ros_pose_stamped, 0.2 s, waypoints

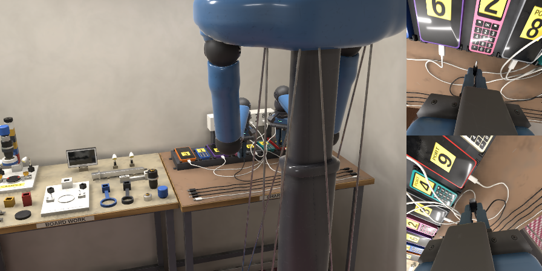R 449 -167 916, 0 -1 -100, -72 -70 0, 15. L 447 23 880, -1 0 -100, 1 -100 0, 8. Base. Camera -1219 605 1608, 91 -22 -34, -25 -97 -3
right_pose: {position: {x: 0.4487, y: -0.1671, z: 0.9164}, orientation: {x: 0.921, y: -0.389, z: 0.003, w: 0.002}}
right_gripper: {position: 0.0148}
left_pose: {position: {x: 0.4474, y: 0.0227, z: 0.8796}, orientation: {x: -1.000, y: -0.006, z: 0.003, w: 0.000}}
left_gripper: {position: 0.0078}
base: {forward: 0.0000, left: 0.0000, turn_left: 0.000}

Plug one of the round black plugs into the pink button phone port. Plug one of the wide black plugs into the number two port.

right_pose: {position: {x: 0.4517, y: -0.1615, z: 0.9171}, orientation: {x: 0.925, y: -0.380, z: 0.004, w: 0.000}}
right_gripper: {position: 0.0000}
left_pose: {position: {x: 0.4561, y: 0.0200, z: 0.8693}, orientation: {x: -1.000, y: 0.003, z: 0.002, w: -0.001}}
left_gripper: {position: 0.0000}
